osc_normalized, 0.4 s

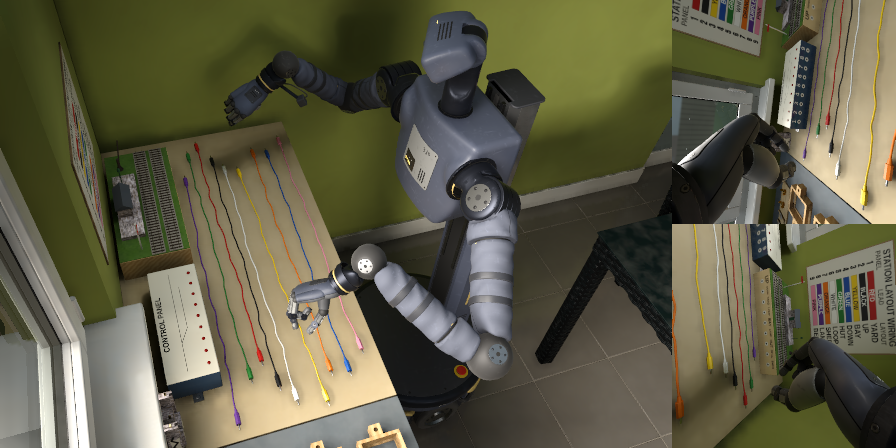R 458 -441 199, 34 -46 -82, 82 58 2, 8, tips 15 30 124, 15 63 125, 6 44 74, -10 40 66, -22 39 59. L 518 258 189, 36 39 -85, -75 66 -2, 8, tips 15 -30 124, 15 -63 125, 6 -44 75, -10 -40 66, -22 -39 60. Base. Camera 798 962 1413, -29 -59 -76, -92 38 5

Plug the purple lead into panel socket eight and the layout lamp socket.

[0.376, 0.016, -0.267, -0.162, -0.199, -0.130, 0.83, 0.000, 0.000, 0.000, 0.000, 0.000, 0.000, 0.000, 0.000, 0.000, 0.000, 0.000, 0.000, 0.000, 0.000, 0.000, 0.427, 0.152, -0.261, 0.185, -0.241, 0.227, 0.83, 0.000, 0.000, 0.000, 0.000, 0.000, 0.000, 0.000, 0.000, 0.000, 0.000, 0.000, 0.000, 0.000, 0.000, 0.000, 0.000, 0.000, 0.000]
